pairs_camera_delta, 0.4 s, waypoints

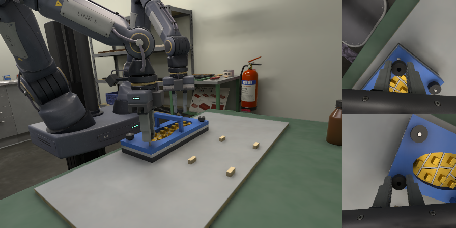R -58 53 544, 6 96 26, 21 -26 94, 23. L 35 -17 779, 6 97 25, 99 -3 -11, 23. Base. Camera 266, -6 -97 -25

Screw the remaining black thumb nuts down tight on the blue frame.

R: position x=+1 y=+10 z=+3 rotation rx=+0.1 ry=+0.0 rz=+0.1 grip=-22 | L: position x=+0 y=+14 z=+4 rotation rx=-0.1 ry=+0.0 rz=+0.1 grip=-23 | base forward=+0 left=+0 turn_left=+0.0
